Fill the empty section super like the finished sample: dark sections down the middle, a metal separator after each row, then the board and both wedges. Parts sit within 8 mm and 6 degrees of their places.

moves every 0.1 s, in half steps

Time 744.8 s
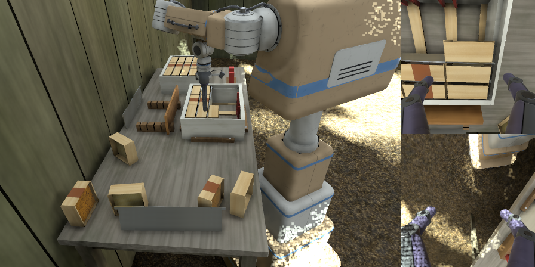C536 R624624555500600500404500472111t500436646i500564646e673533548 L495641506500600498502498400122t500569646i500431647e470544468

L400496443500470500500
L401498445501472502500
L401500445501472502500
L403498444500470500500
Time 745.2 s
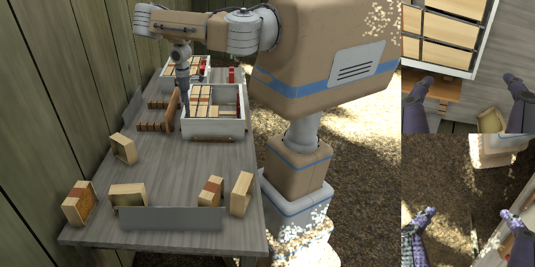C536 R624624555500600500404500472111t500436646i500564646e673533548 L474641494500600499523499403121t500569646i500431647e458544451

L400498443498470501500e472498436
L401498445500472500500e479494441
L402498446501472502500
L404498445501470502500
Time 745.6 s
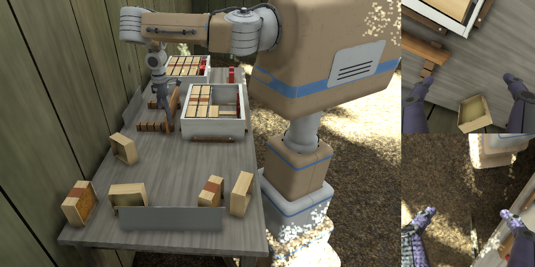C536 R624624555500600500404500472111t500436646i500564646e673533548 L455641484501600499542499409121t500569646i500431647e453543436

L404498445501470502500
L404498445501472502500
L401496445498470501500
L402496446498470501500
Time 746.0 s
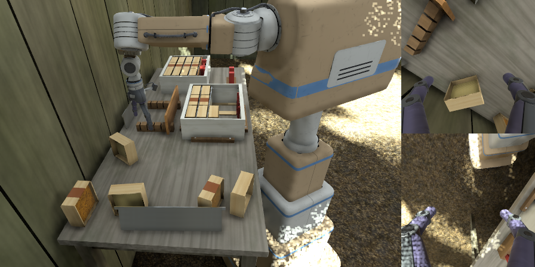C536 R624624555500600500404500472111t500436646i500564646e673533548 L431642470501600500563499422121t500569646i500431647e451545428

L404498445501470502500
L409506447501472502500
L433526461499480503500
L464542481499490503500
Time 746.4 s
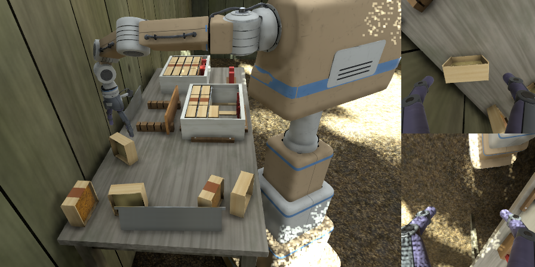C536 R624624555500600500404500472111t500436646i500564646e673533548 L412644460501600500576499436121t500569646i500431647e452550431

L486532492
hold
L504496498
L504496498501498502500
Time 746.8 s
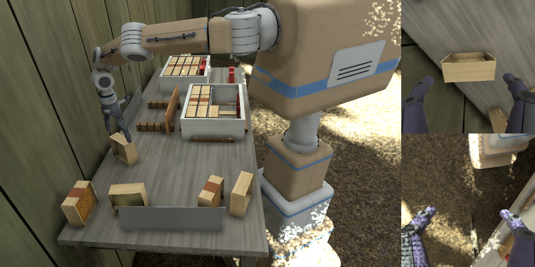C536 R624624555500600500404500472111t500436646i500564646e673533548 L410649459501600500577499437121t500569646i500431647e453553434

hold
hold
hold
hold
L506494499
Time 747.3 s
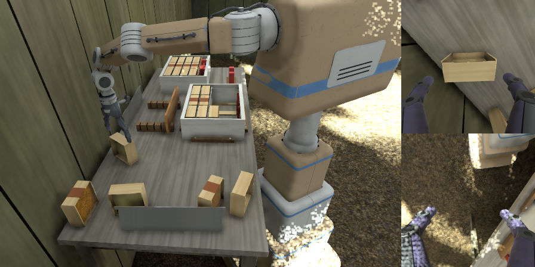C536 R624624555500600500404500472111t500436646i500564646e672533548 L410649459500600500578500437121t500569646i500431647e453553434

L507494501
L507494501
hold
hold
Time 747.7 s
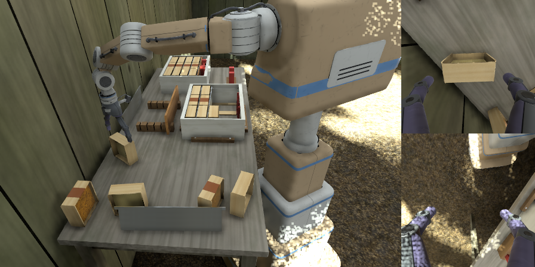C536 R624624555500600500404500472111t500436646i500564646e672533548 L410649459500600500578500437121t500569646i500431647e453553433

L505518497
L505540497
L505544497
L504534500
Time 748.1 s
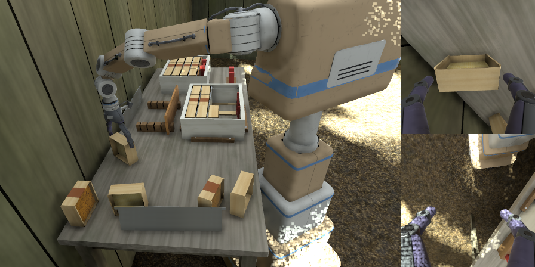C536 R624624555500600500404500472111t500436646i500564646e672533548 L411657459500600500578500437121t500569646i500431647e454558436

L504516498
hold
L504496498
Lt500494500i500505500
Lt500488500i500511500
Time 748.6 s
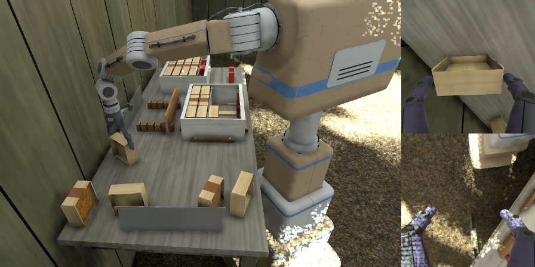C536 R624624555500600500404500472111t500436646i500564646e672533548 L411658459500600500578500437119t500568646i500432647e455560437

Lt500489500i500511500
Lt500492500i500511500
Lt500503501i500503501
Lt500498502i500511502
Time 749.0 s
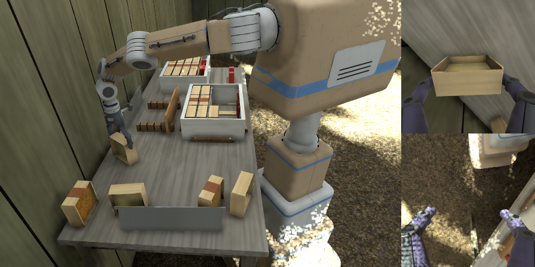C536 R624624555500600500404500472111t500436646i500564646e672533548 L411658459500600500578500437105t500561646i500439646e455560437

Lt500491502i500519502
Lt500487502i500519502
L505492497t500484501i500521501
L505468497
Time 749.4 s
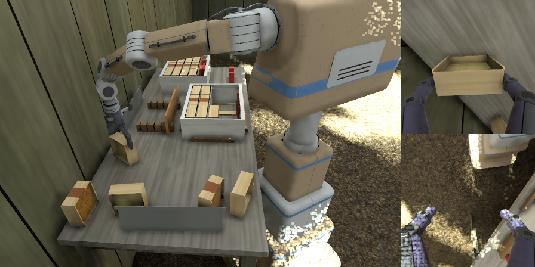C536 R624624555500600500404500472111t500436646i500564646e672533548 L411658459500600500578500437103t500561647i500442647e455560437

L504438498i500522501
L504410498
L504392500
L506384499
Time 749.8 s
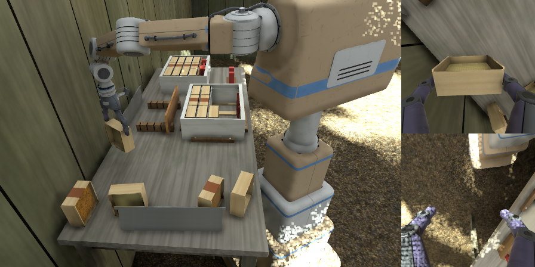C536 R624624555500600500404500472111t500436646i500564646e672533548 L410638460500600501578501437103t500561647i500442647e452549430

L505388497e500438491
L505406497
L504430498
L504464498
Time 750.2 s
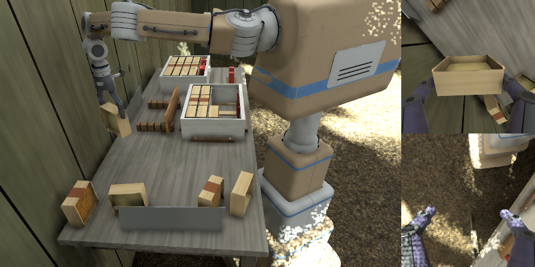C536 R624624555500600500404500472111t500436646i500564646e672534548 L411621459500600501578501437103t500561647i500442647e452538427

hold
hold
hold
B501499499
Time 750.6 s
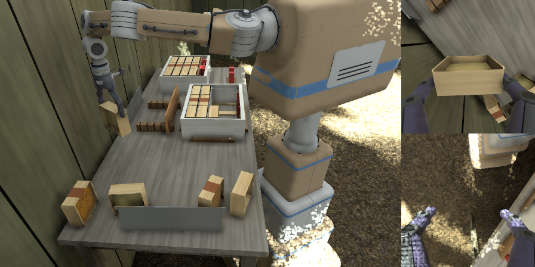C536 R624624555500600500404500472111t500436646i500564646e672534548 L410621459500600500578500437103t500561647i500442647e452538427

B506495493
B515486483
B523477473
B529472467
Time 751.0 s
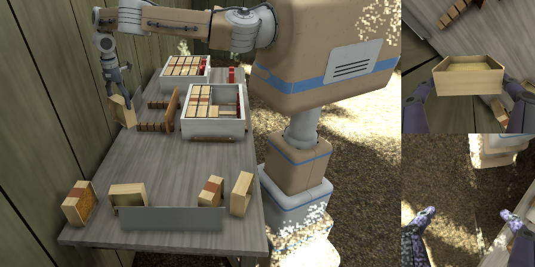C536 R633624562500600500402500478111t500436646i500564646e680534551 L415621479500600500574500433103t500561647i500442647e454538442

B530471467
B526475471
B518483479
hold
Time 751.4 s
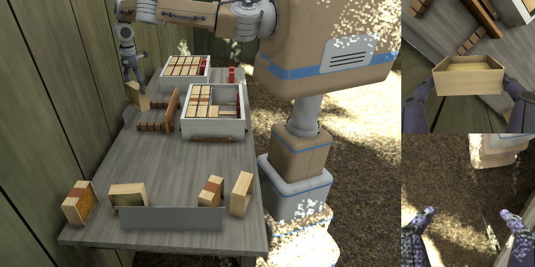C536 R648624572500600500401500486111t500436646i500564646e694533557 L423620506500600500569500427103t500561647i500442647e459538467

hold
hold
hold
hold
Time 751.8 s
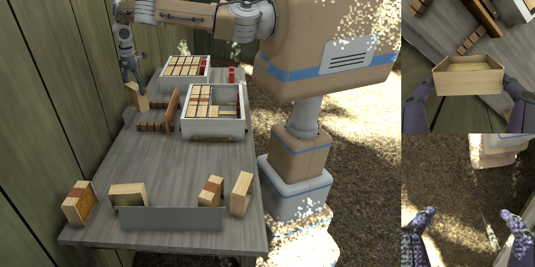C536 R646624570500600500401500486111t500436646i500564646e694533558 L422621505500600500569500428103t500561647i500442647e459538468

hold
hold
hold
hold
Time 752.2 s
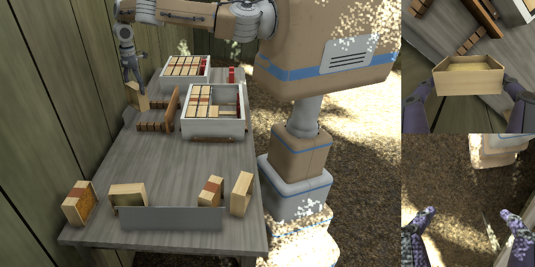C536 R647624571500600500401500486111t500436646i500564646e694534558 L422621505500600500569500428103t500561647i500442647e459538468

hold
L530496513500506500500
L558496527501514502500
L580494538503518501500
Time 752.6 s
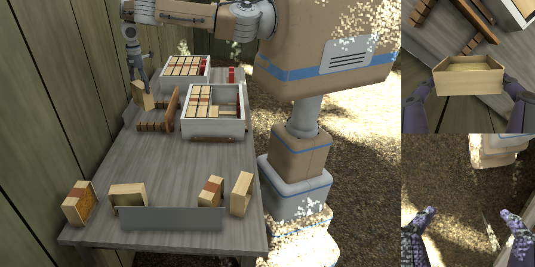C536 R646624571500600500401500486111t500436646i500564646e694534558 L428621508500600500565500424103t500561647i500442647e459537466

L594494547503522501500
L601494552502524499500
L601496552502526499500e511482533
L601496552502526499500e514476538
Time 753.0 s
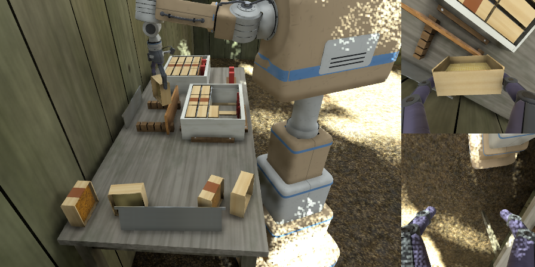C536 R646624571500600500401500486111t500436646i500564646e694534558 L451621521499600502549502413103t500561647i500442647e459536468

L603494551502524499500
L600496550502524499500
L600496550504526498500
L601496552504526498500
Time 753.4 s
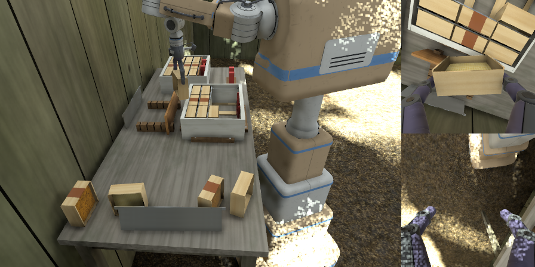C536 R647624571500600500401500486111t500436646i500564646e694533558 L472620532499600503532504405103t500561647i500442647e463533478

L599496551502524499500e537490568
L600498550502524499500e543492570
L601496552503524501500e551492572
L601496552503524501500
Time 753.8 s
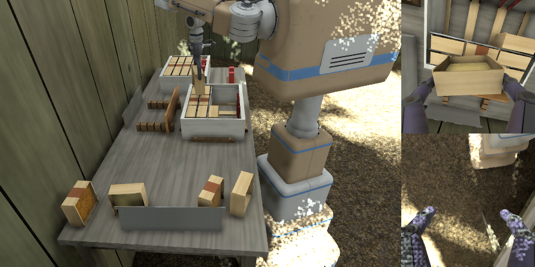C536 R647624571500600500401500486111t500436646i500564646e694534558 L493620544499600505514505401103t500561647i500442647e472532493

L599496551502524499500
L598496549502526499500
L595496548504524498500
L575496537504518498500
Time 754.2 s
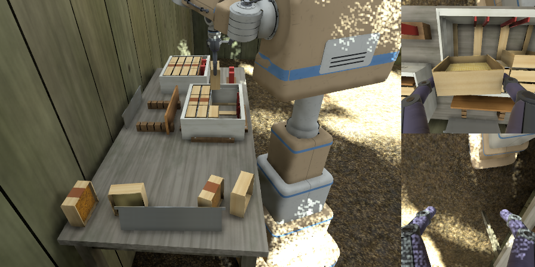C536 R647624571500600500401500486111t500436646i500564646e694533558 L514620555501600506497506400103t500561647i500442647e486532507

L553496526503514501500
L527496512
L507498501502502499500
hold
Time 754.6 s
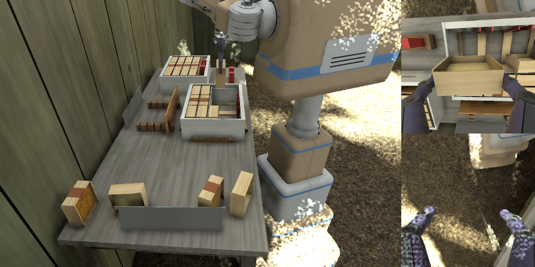C536 R647624571500600500401500486111t500436646i500564646e694533558 L519620558500600506492506401103t500561647i500442647e491532511

hold
hold
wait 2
L495498496
hold
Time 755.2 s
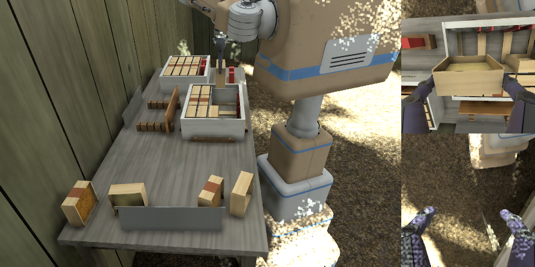C536 R647624571500600500401500486111t500436646i500564646e694533558 L519620558501600507492507401103t500561647i500442647e491532510

hold
hold
L489510497e504502503
L481520499
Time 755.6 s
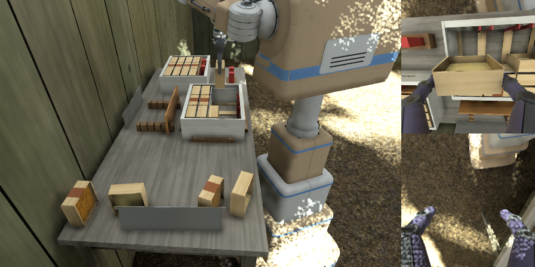C536 R647624571500600500401500486111t500436646i500564646e694534558 L518621558501600507492507401103t500561647i500442647e491532510

L477522499500502500500
L481524499
L490536499500500500500
L496550497
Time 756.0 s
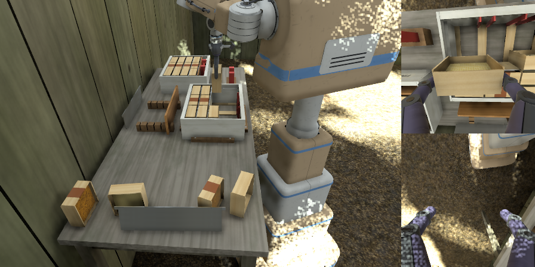C536 R647624571500600500401500486111t500436646i500564646e694534558 L514628558501600506491506401103t500561647i500442647e490536510

L498570496
L500584496
L500590496
L498584496e520554512
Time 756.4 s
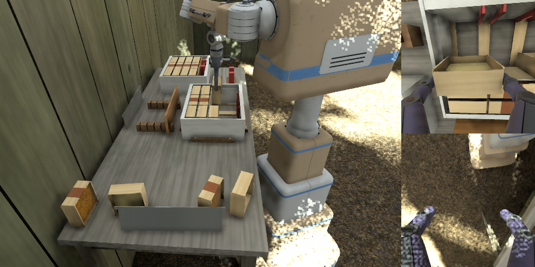C536 R647624571500600500401500486111t500436646i500564646e694534558 L514645558501600506491506401103t500561647i500442647e492548512

L492566498
L486542499t500489501i500517501
L489520497t500496501i500506501
Lt500501500i500499500
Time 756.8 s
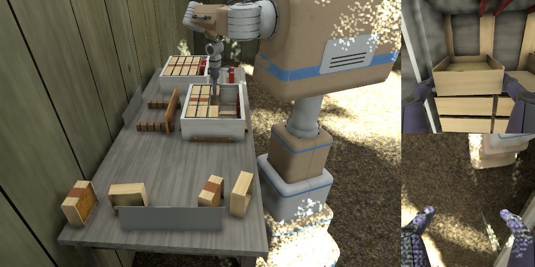C536 R647624571500600500401500486111t500436646i500564646e694534558 L512656558501600506491506401103t500561647i500441647e493554513

Lt500503500i500497500
hold
hold
L498496496
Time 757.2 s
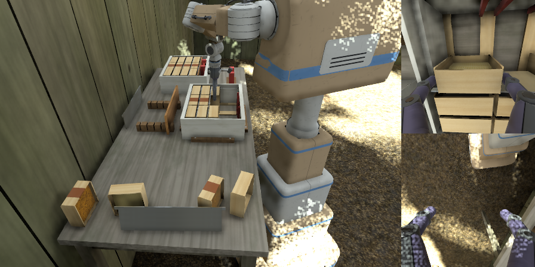C536 R647624571500600500401500486111t500436646i500564646e694534558 L512656559501600506491506401109t500564647i500438647e493554513

L499492494509500500500
L499486494517500498500i500499500
L498484492520500498500
L499484494520500498500
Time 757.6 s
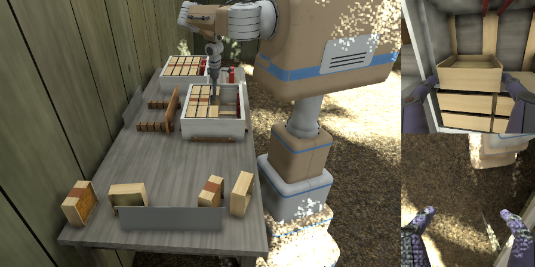C536 R647624571500600500401500486111t500436646i500564646e694534558 L512654558501599516491516402110t500564647i500438647e487553509

L502490508512500498500i500499500
L503496521
L503498519
hold
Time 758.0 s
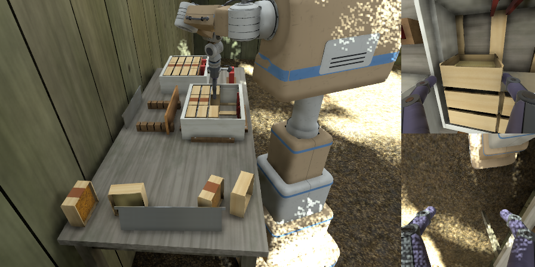C536 R647624571500600500401500486111t500436646i500564646e694534558 L512653561502598521492521403111t500564647i500437647e486553509

L501496493t500499500
L499492485500500500500t500498500
L498472488489500501500
L498452496479500503500
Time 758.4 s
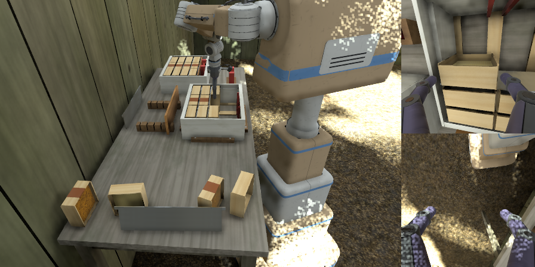C536 R647624571500600500401500486111t500436646i500564646e694534558 L512652560502598520491520402111t500564646i500437647e486551509

L500444500474500503500
L502448499476500502500
L502466499485500501500
hold
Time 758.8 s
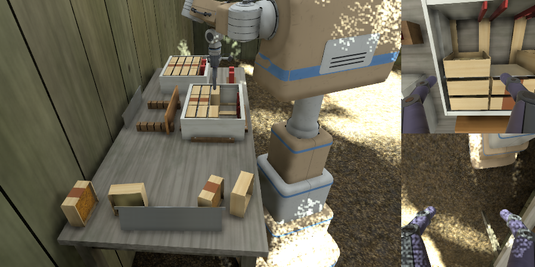C536 R647624571500600500401500486111t500436646i500564646e694534558 L512641560500600502491502400111t500564646i500437647e494545513

hold
hold
L500498496 B500500501
B499502508
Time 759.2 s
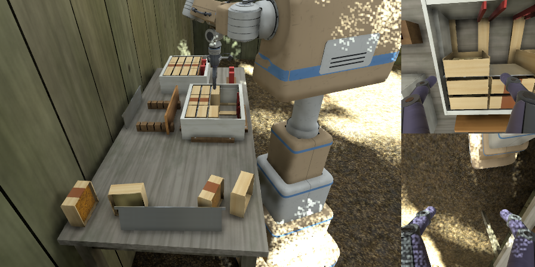C536 R647624571500600500401500485111t500436646i500564646e694534558 L512641560500600502491502400111t500564646i500437647e494545514

B496505520
B493508535
B490511548
B488514558
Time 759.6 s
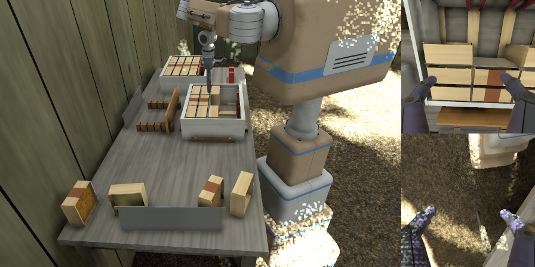C536 R634624572500600500403500476111t500436646i500564646e682533563 L501641548500600502501502400111t500564646i500437647e487545500

B486515567
B485516571
B485517575
B485517573
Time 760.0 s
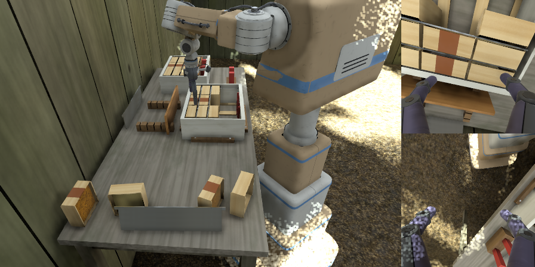C536 R607624569500600500410500456111t500436646i500564646e656534570 L482641517499600502522502402111t500564646i500437647e479545468

B486515567
B488513559
B491511549
B493509536
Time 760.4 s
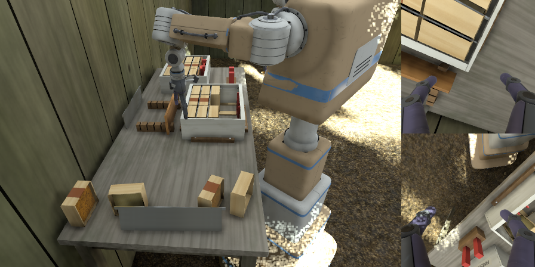C536 R585624562500600500419500441111t500436646i500564646e633534572 L471641489499600502539502408111t500564646i500437647e477545440

B496505521
hold
hold
hold
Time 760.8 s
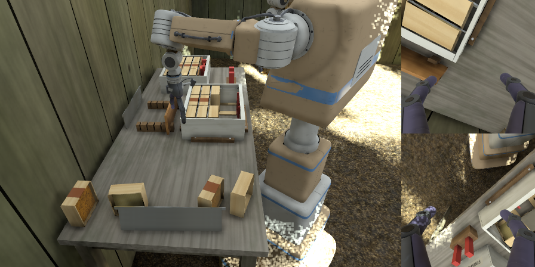C536 R580624560500600500422500438111t500436646i500564646e628534572 L469641483499600502542502409111t500564646i500437647e477546434

hold
hold
hold
hold
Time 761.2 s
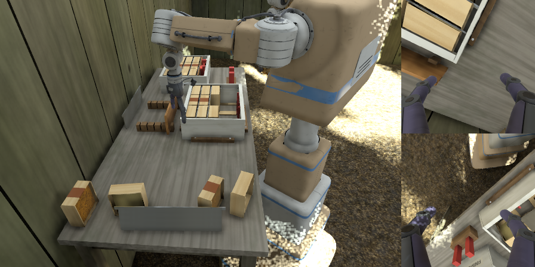C536 R581624560500600500422500438111t500436646i500564646e628534572 L470641483499600502542502409111t500564646i500437647e477545434

hold
L484498475499504503500t500505500i500495500
L465498448498508505500
L446496427499510507500
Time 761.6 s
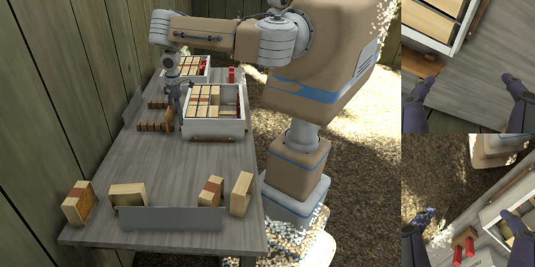C536 R581624560500600500422500438111t500436646i500564646e628534572 L466641478497600501539502408118t500568646i500433647e475545430

L437498414499512510500
L434498408499514510500
L433498407497516511500e480486434
L434498408497514511500e485484435
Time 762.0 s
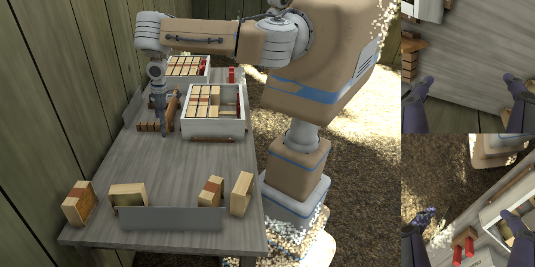C536 R581624560500600500422500438111t500436646i500564646e628534572 L451641460490600501530504405121t500569646i500432647e469542414

L433496411497514511500e487496430
L433496411499514510500e489514426
L433498411497514511500e493518429
L434500408497514511500e499514435
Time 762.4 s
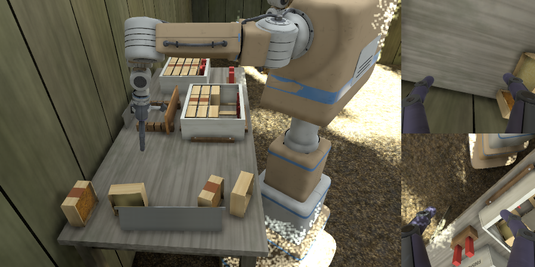C536 R581624560500600500422500438111t500436646i500564646e628533572 L436641441483598501519504402121t500569646i500432647e466543397

Re496504500 L435498410497514511500e502516433
L433496411498514513500
L434498408498514513500
L436496412497514511500
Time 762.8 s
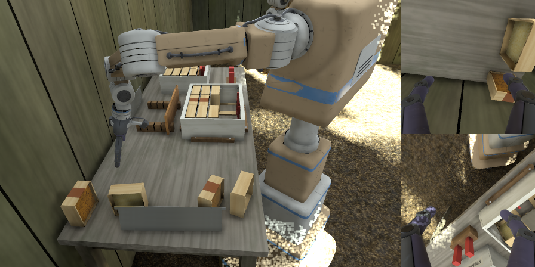C536 R581624560500600500421500438111t500436646i500564646e628534572 L421641421475597501508503400121t500569646i500432647e468546383

L435496415497514511500
L434496413498514513500
L434498408498514513500
L435498410498514513500
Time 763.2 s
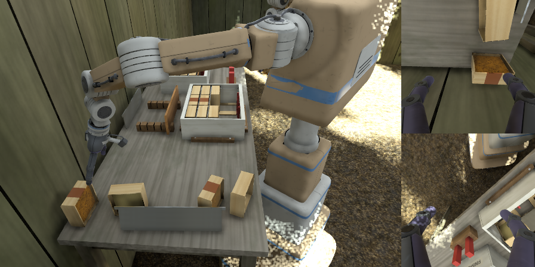C536 R580624560500600500422500438111t500436646i500564646e628534572 L406641402468595502497502400121t500569646i500432647e470547374

L442504418499514510500
L456524440498510508500
L476542465498506505500
L491532487
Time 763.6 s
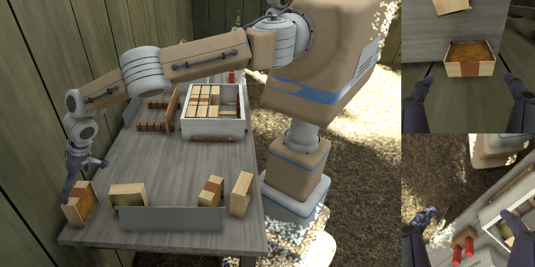C536 R580624560500600500422500438111t500436646i500564646e628534572 L397645389464593504490500400121t500569646i500432647e470553376

hold
hold
hold
hold
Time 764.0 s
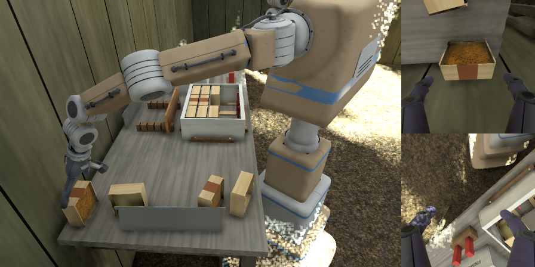C536 R580624560500600500422500438111t500436646i500564646e628534572 L396649388463593504489500401121t500569646i500432647e470555376

hold
L506496503
hold
L505494502
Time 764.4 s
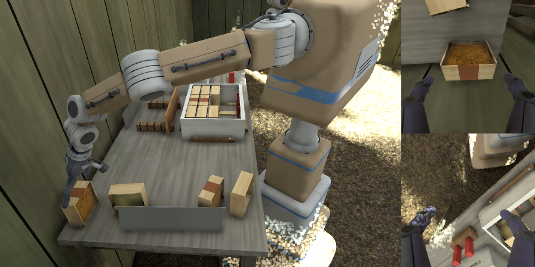C536 R580624560500600500422500438111t500436646i500564646e628534572 L396649388463593504489500401121t500569646i500432647e470555376

hold
hold
L506518499
L505540497499500503500
L504544498
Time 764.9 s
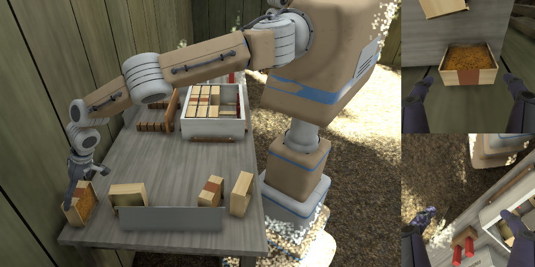C536 R580624560500600500422500438111t500436646i500564646e628534572 L396653388463593504489500401121t500569646i500432647e470558377

L504534500
L504516500
L505502502
L504496500
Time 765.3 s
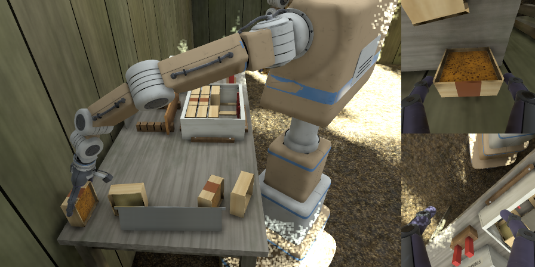C536 R580624560500600500422500438111t500436646i500564646e628534572 L396658388462592504489500401121t500569646i500432647e470562380

Lt500494500i500505500
Lt500487500i500511500
hold
Lt500492499i500510499
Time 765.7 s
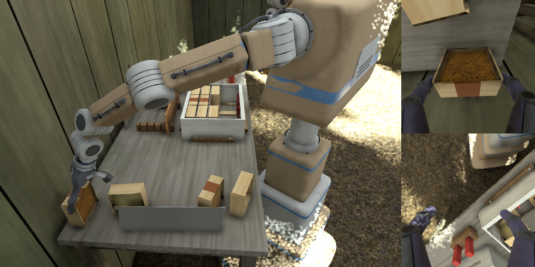C536 R580624560500600500422500438111t500436646i500564646e628534572 L396658388462592504489500401105t500560646i500439647e470562380

Lt500503501i500503501
Lt500498502i500512502
Lt500491503i500520503
Lt500487502
